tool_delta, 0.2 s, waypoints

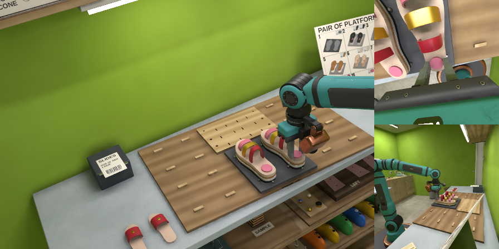R 233 850 971, 0 100 0, 90 0 43, 32. Camera 1746, -8 58 81, 99 13 0

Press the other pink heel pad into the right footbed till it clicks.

R499500512500500501490
